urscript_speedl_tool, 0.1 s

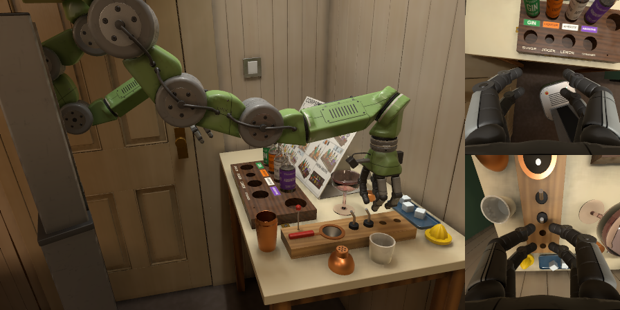R 349 428 690, 1 100 0, -15 0 99, 20, tips 18 -18 147, 18 18 146, -18 18 147, -18 -18 146. L -126 313 1033, 41 91 10, 23 0 -97, 64, tips 18 40 146, 18 -40 146, -18 -39 146, -18 40 146. Base. Camera 529, -3 36 93, 100 7 0

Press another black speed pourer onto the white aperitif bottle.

speedl(in_tool([0.000, 0.000, 0.077, 0.00, 0.00, 0.00]), a=5) # right
rq_move(214) # right
set_thumb([0.000, 0.000, 0.000]) # right
set_index([0.000, 0.000, 0.000]) # right
set_middle([0.000, 0.000, 0.000]) # right
set_ring([0.000, 0.000, 0.000]) # right
speedl(in_tool([0.000, 0.000, 0.000, 0.00, 0.00, 0.00]), a=5) # left
rq_move(125) # left
set_thumb([0.000, 0.000, 0.000]) # left
set_index([0.000, 0.000, 0.000]) # left
set_middle([0.000, 0.000, 0.000]) # left
set_ring([0.000, 0.000, 0.000]) # left
set_base([0.000, 0.000, 0.00])
